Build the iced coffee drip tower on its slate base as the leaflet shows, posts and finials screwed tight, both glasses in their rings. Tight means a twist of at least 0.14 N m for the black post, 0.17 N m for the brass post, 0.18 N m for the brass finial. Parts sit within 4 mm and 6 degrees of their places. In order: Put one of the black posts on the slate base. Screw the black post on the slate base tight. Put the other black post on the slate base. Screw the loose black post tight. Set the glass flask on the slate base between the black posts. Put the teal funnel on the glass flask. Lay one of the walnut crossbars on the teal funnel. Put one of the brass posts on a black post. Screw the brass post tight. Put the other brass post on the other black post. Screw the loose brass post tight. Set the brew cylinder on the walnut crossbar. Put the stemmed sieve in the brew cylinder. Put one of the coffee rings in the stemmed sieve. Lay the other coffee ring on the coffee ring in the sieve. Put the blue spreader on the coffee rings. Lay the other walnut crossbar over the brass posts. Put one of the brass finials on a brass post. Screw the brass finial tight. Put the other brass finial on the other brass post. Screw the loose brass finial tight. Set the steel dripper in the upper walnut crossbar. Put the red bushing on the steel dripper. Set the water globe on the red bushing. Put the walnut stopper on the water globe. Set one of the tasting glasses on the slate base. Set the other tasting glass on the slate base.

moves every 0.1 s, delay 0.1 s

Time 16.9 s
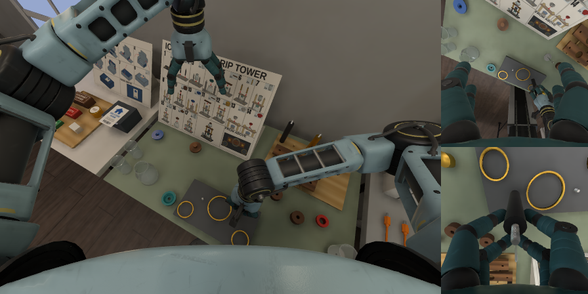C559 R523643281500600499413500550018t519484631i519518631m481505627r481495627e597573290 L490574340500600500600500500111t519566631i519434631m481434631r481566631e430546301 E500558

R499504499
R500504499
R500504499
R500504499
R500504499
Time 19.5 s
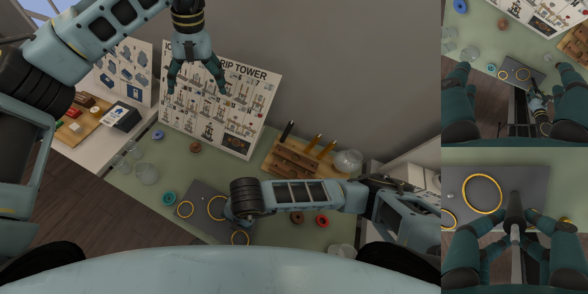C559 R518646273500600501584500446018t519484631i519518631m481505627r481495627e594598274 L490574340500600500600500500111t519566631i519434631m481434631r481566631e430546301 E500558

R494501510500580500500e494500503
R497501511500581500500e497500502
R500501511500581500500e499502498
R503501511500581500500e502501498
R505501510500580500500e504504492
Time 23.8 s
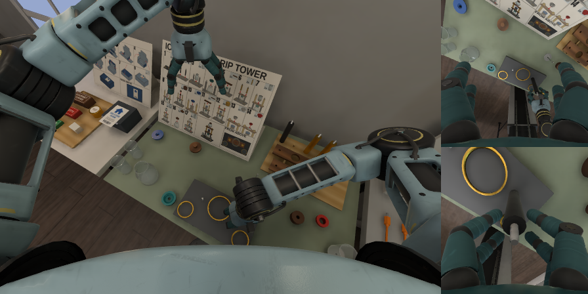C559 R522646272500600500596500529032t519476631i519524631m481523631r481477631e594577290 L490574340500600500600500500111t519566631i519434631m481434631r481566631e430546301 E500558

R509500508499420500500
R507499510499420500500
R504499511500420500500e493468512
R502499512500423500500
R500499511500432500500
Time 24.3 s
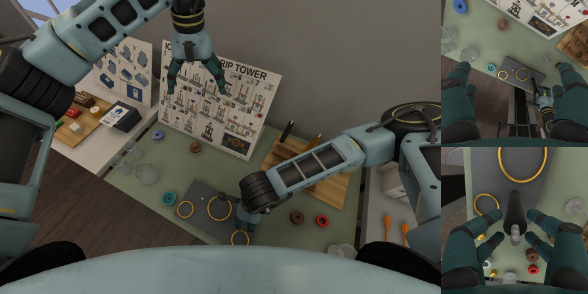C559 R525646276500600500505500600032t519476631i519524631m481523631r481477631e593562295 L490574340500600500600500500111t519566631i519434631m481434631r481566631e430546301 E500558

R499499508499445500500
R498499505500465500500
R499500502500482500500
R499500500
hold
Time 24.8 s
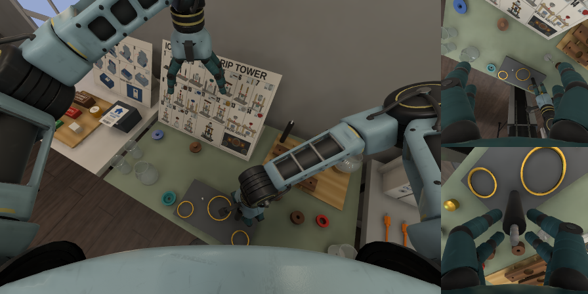C559 R525646279500600500456500590032t519476631i519524631m481523631r481477631e591557297 L490574340500600500600500500111t519566631i519434631m481434631r481566631e430546301 E500558

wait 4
R501500499
hold
hold
hold
Rt500502500m500499500r500501500
Rt500505500i500490500m500495500r500505500
R499499498t500505500
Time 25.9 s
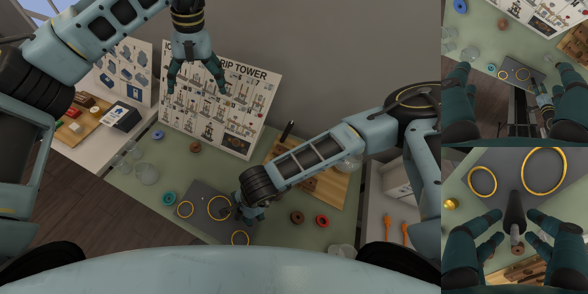C559 R525646279500600500456500590030t519477631i519524631m481523631r481477631e591557297 L490574340500600500600500500111t519566631i519434631m481434631r481566631e430546301 E500558

Rt500505500i500495500m500495500r500505500
R500499498500502500500t500506500i500501500m500495500r500505500
R501499497500512500500t500500499m500495500r500505500
R501500495500526500500t500507497i500487496m500491497r500509497
R501500492500546500500t500518491i500468485m500475487r500525487
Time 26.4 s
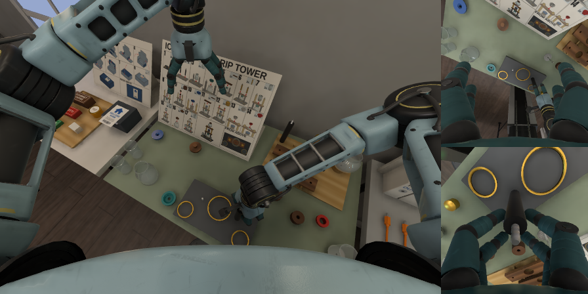C559 R525646278500600500459500591023t519482632i519521632m481516631r481484631e591557297 L490574340500600500600500500111t519566631i519434631m481434631r481566631e430546301 E500558

R500500489500562500500t500528485i500457472m500464475r500536475
R498500487500573500500t500529484i500457470m500469477r500531477
R496499486501578499500m500473480r500527480
R493499487501580499500i500458471
R491499489501580500500
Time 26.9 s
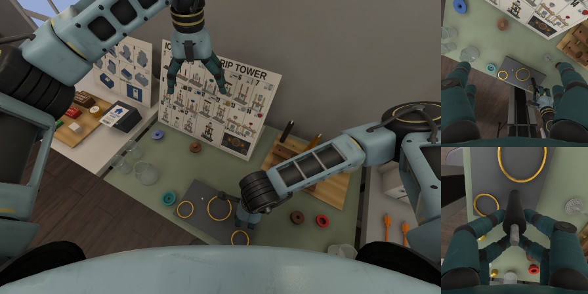C559 R524646274500600500548500588018t518483630i519517631m481505626r481495626e594569293 L490574340500600500600500500111t519566631i519434631m481434631r481566631e429546301 E500558

R489499491501580500500t500528485e499528490
R488499494501580500500e498527490
R487500496501580500500e496528489
R487500499501580500500e496527488
R488499502501580500500
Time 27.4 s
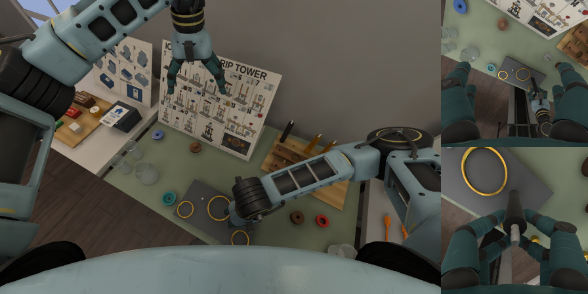C559 R520646272501600500600499496018t518483630i519517631m481505626r481495626e593581288 L490574340500600500600500500111t519566631i519434631m481434631r481566631e430546301 E500558

R489499505501580500500
R491499507501580500500
R493499508501580500500
R495499510501580500500
R498499511501580500500
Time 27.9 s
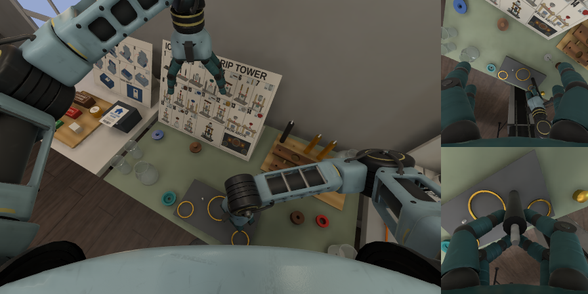C559 R516646275500600499541499409018t518483630i519517631m481505626r481495626e592591282 L490574340500600500600500500111t519566631i519434631m481434631r481566631e430546300 E500558

R501499511501580500500
R504499510501580499500
R506499509501580499500
R508499507501578499500
R508499505501568500500
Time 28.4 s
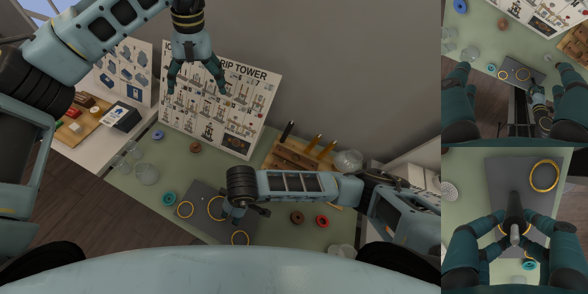C559 R517646280500600499436500423018t518483630i519517631m481505626r481495626e593599273 L490574340500600500600500500111t519566631i519434631m481434631r481566631e430546300 E500558

R508499502501554500500
R505499500501534500500
hold
hold
hold
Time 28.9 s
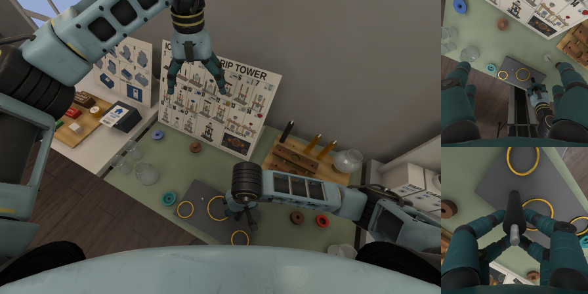C559 R519646281500600500404500472018t518483630i519517631m481505626r481495626e594602267 L490574340500600500600500500111t519566631i519434631m481434631r481566631e430546300 E500558

hold
R499499498500498500500t501522490i499466480m500479486r500521486
R499499497500494500500t500508497i500487495m500492496r500508496
R497499497500482500500t500499500i500501500m500501500r500499500
R495499495500467500500t500497500i500503500m500503500r500497500e498491516
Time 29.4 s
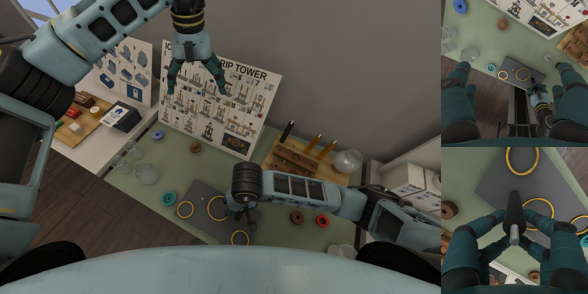C559 R519646281500600500404500471019t518483630i519518631m481506627r481494627e593602268 L490574340500600500600500500111t519566631i519434631m481434631r481566631e430546300 E500558

R493499493500449500500t500495500i500505500m500505500r500495500e497486522
R492499491499434500500t500494500i500505500m500511502r500489502
R492500490499425500500t500494501i500503500m500512504r500488504
R494500489499421500500t500499501m500511504r500489504
R496500488499421500500m500508503r500492503
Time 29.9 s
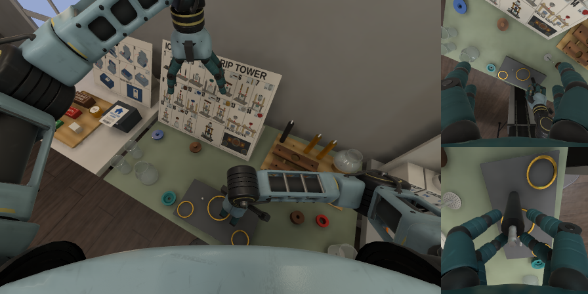C559 R516646278500600500463500407033t518475631i519523631m481518630r481482630e592596277 L490574340500600500600500500111t519566631i519434631m481434631r481566631e430546301 E500558

R499499487499420500500m500505501r500495501
R503499487500420500500
R505499487499420500500
R508500489499421500500m500501500r500499500
R510500491499421500500
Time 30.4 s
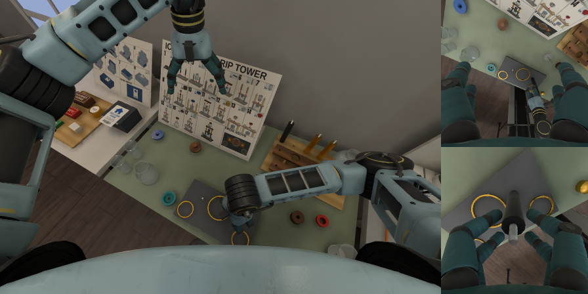C559 R517646273501600500567500425031t518477631i519523631m481523631r481477631e592588285 L490574340500600500600500500111t519566631i519434631m481434631r481566631e430546301 E500558

R511500494499420500500
R512499496499420500500e505469515
R512499498499420500500e505468515
R513499501499420500500e505467513
R512499504499420500500e504468512
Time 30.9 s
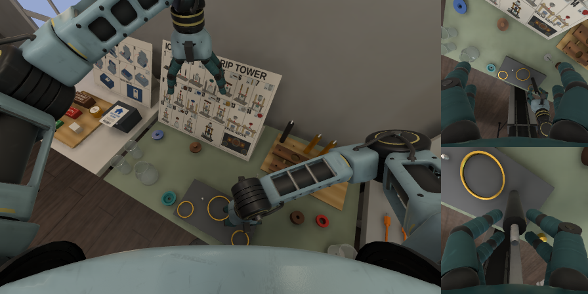C559 R522646272500600500596500527031t518477631i519523631m481523631r481477631e594576290 L490574340500600500600500500111t519566631i519434631m481434631r481566631e430546301 E500558

R511499507499420500500e502468511
R508499509499420500500e499469511
R506499510499420500500e498468511
R503499511500420500500e494469511
R501500512500422500500
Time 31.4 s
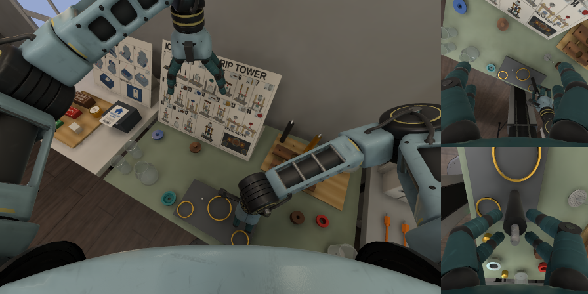C559 R525646276500600500519500598031t518477631i519523631m481523631r481477631e593564295 L490574340500600500600500500111t519566631i519434631m481434631r481566631e430546301 E500558

R499500511500431500500
R498500508499443500500
R498499505499463500500
hold
R499499500500493500500
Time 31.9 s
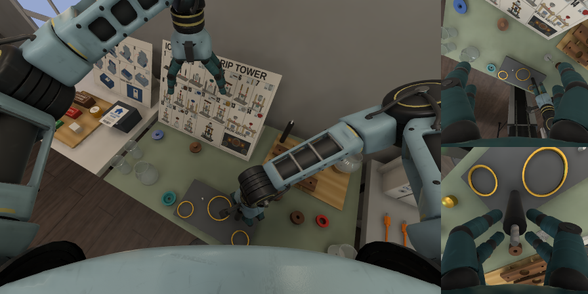C559 R525646279500600500450500586031t518477631i519523631m481523631r481477631e590557297 L490574340500600500600500500111t519566631i519434631m481434631r481566631e430546301 E500558

hold
hold
hold
Rt500505500i500495500m500495500r500505500
hold
Rt500506500i500495500
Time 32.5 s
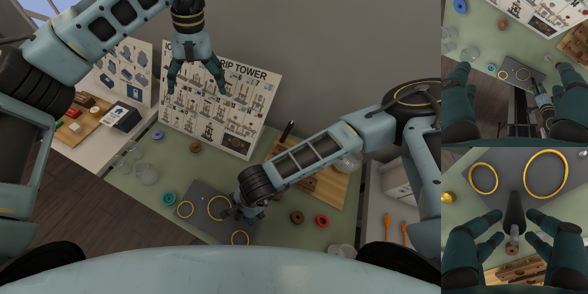C559 R524646279500600500447500585027t518479631i519522631m481521631r481479631e590556298 L490574340500600500600500500111t519566631i519434631m481434631r481566631e430546301 E500558

R500500498500502500500t500506500i500495500m500495500r500505500
R501500497500512500500t500501500i500499500m500495500r500505500
R502500495500526500500t500506498i500491497m500493498r500507498
R503500492501546500500t500518492i500472487m500476489r500523489
R502500489501563500500t501528485i500459475m500465477r500535477
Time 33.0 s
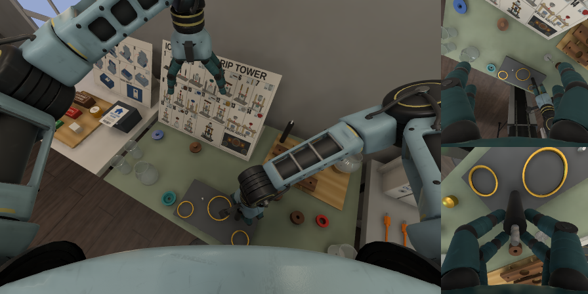C559 R525646279500600500456500590022t518482632i519520632m481515631r481485631e590557297 L490574340500600500600500500111t519566631i519434631m481434631r481566631e430546301 E500558

R500500487501574500500
R498500486500578500500t500526487i500461477m500477485r500524485
R495499487500580500500t500525488i500463478m500478486r500522486
R493499488500580500500t500524489i500463479m500479487r500521487
R491499490500580500500t500523489i500464480m500480487e500528490
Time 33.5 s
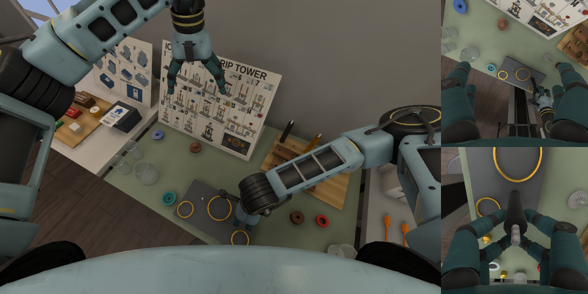C559 R524646274500600500558500582018t519484631i519518631m481505627r481495627e594570292 L490574340500600500600500500111t519566631i519434631m481434631r481566631e430546301 E500558

R489500492501580500500i500465481m500480488r500520488
R488500495501580500500i500466481m500481488r500519488
R488500497501580500500t500522490r500519489
R488500500500580500500i500466482m500482489
R489499503500580500500
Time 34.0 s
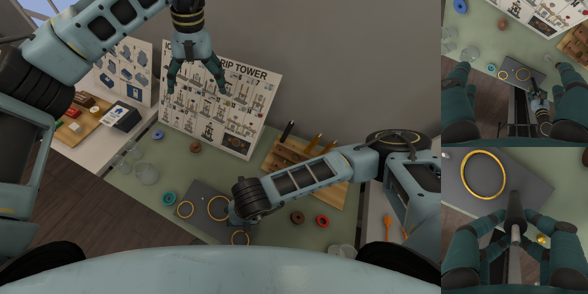C559 R520646272500600500599500484018t519484631i519518631m481505627r481495627e593582288 L490574340500600500600500500111t519566631i519434631m481434631r481566631e430546300 E500558

R490500505500580500500
R492500507501580500500
R494500508501580500500i501467482r500518489
R496500509501580500500i501468483
R499499510501580500500i501468483m500483490r500517490
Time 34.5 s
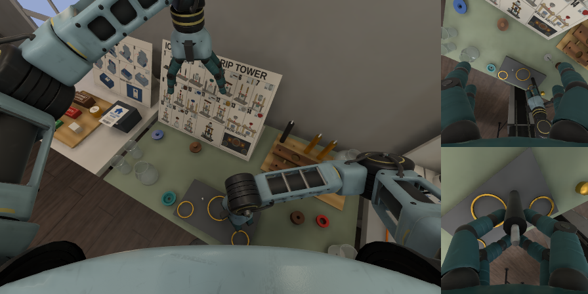C559 R516646275500600500540500409018t519483631i519518631m481505627r481495627e592590282 L490574340500600500600500500111t519566631i519434631m481434631r481566631e430546300 E500558

R502500510500580500500t500522490i501468483
R504500509500580500500i501468483e503517479
R506500508500578500500
R507499505501568499500
R506499503501554499500
